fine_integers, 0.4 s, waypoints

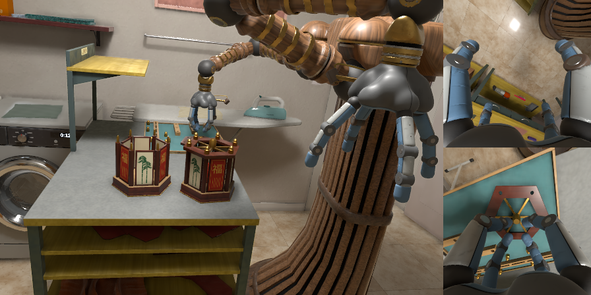R 525 -343 91, 0 0 -100, 81 59 0, 36, tips 0 -28 179, 28 0 178, 0 28 178, -28 0 179. L 201 655 341, 0 0 -100, 0 -100 0, 195, tips 0 110 179, 110 0 179, 0 -110 179, -110 0 179. Base. Camera 511 1218 544, -6 -94 -33, -99 2 10
52517,-34309,9066,-14218,-27991,-46,3592,0,-2787,17885,2781,-33,17847,18,2765,17845,-2780,30,17908,20145,65475,34052,31414,-16,48,19540,0,10978,17882,10982,1,17879,0,-10983,17879,-10984,0,17879,0,0,0

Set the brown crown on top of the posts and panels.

52543,-34239,3690,-14118,-28065,75,3589,0,-2831,17877,2784,-39,17831,-3,2835,17860,-2804,25,17890,20166,65473,34050,31404,-15,49,19540,0,10979,17881,10986,0,17877,0,-10987,17877,-10987,0,17877,-8,1,-2
